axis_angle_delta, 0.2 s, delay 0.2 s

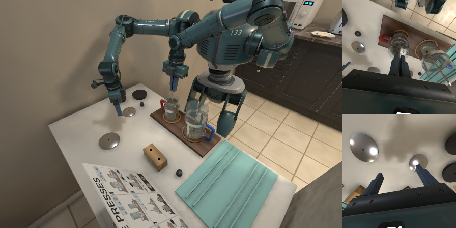R 509 -321 911, 0 0 -100, -68 -73 0, 90. L 332 -115 1002, 14 -2 -99, 8 100 -1, 5. Base. Camera 862 226 1424, -61 -40 -68, -55 83 0

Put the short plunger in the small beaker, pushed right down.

right position: 0.1 0.0 0.0; rotation: -0.37 0.93 -0.03 0.1
left position: 1.1 0.0 -5.3; rotation: 0.07 1.00 0.00 8.0; gripper: 0.0
base: 0.0 0.0 0.0
